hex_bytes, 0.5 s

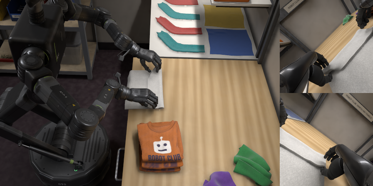R 46 1178 1019, 46 89 4, 89 -46 -2, 32, tips 15 23 124, 21 70 125, 4 70 125, -13 70 121, -28 71 109. L 68 1179 1255, 38 92 -8, -87 38 32, 31, tips 15 -24 124, 21 -70 125, 4 -70 125, -13 -70 121, -28 -71 109. Base. Camera 2009, 0 74 68, 100 0 0

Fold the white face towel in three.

8007E27E1800800800AEF8008008008008008008008008008008008008008008008038277D8800800800AD5800800800800800800800800800800800800800800800800800800
